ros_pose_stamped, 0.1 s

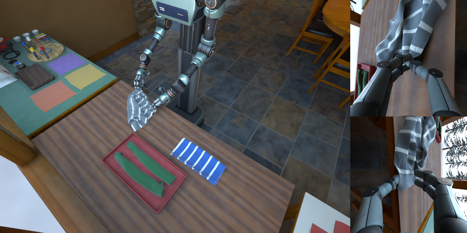R 364 -146 813, 77 36 -53, 57 -1 82, 28, tips 0 -26 146, 12 19 146, -12 20 146. L 439 85 818, 56 -48 -67, -77 0 -64, 0, tips 0 4 145, 12 -1 146, -12 -1 146. Base. Camera 983 690 1724, -49 -38 -78, -61 79 0
right_pose: {position: {x: 0.3637, y: -0.1460, z: 0.8126}, orientation: {x: 0.558, y: 0.673, z: 0.438, w: 0.206}}
right_gripper: {position: 0.0281}
right_thumb: {thumb_x: 0.0000, thumb_y: -0.0258, thumb_z: 0.1464}
right_index: {index_x: 0.0115, index_y: 0.0193, index_z: 0.1464}
right_middle: {middle_x: -0.0115, middle_y: 0.0195, middle_z: 0.1463}
left_pose: {position: {x: 0.4390, y: 0.0851, z: 0.8175}, orientation: {x: -0.584, y: 0.704, z: -0.397, w: 0.071}}
left_gripper: {position: 0.0000}
left_thumb: {thumb_x: 0.0000, thumb_y: 0.0043, thumb_z: 0.1453}
left_index: {index_x: 0.0115, index_y: -0.0010, index_z: 0.1464}
left_middle: {middle_x: -0.0115, middle_y: -0.0010, middle_z: 0.1465}
base: {forward: 0.0000, left: 0.0000, turn_left: 0.000}

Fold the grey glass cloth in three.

right_pose: {position: {x: 0.3708, y: -0.1462, z: 0.8174}, orientation: {x: 0.556, y: 0.671, z: 0.439, w: 0.216}}
right_gripper: {position: 0.0135}
right_thumb: {thumb_x: 0.0000, thumb_y: -0.0173, thumb_z: 0.1452}
right_index: {index_x: 0.0115, index_y: 0.0195, index_z: 0.1464}
right_middle: {middle_x: -0.0115, middle_y: 0.0198, middle_z: 0.1464}
left_pose: {position: {x: 0.4397, y: 0.0849, z: 0.8172}, orientation: {x: -0.584, y: 0.704, z: -0.397, w: 0.070}}
left_thumb: {thumb_x: 0.0000, thumb_y: -0.0172, thumb_z: 0.1325}
left_index: {index_x: 0.0115, index_y: 0.0154, index_z: 0.1375}
left_middle: {middle_x: -0.0115, middle_y: 0.0145, middle_z: 0.1379}
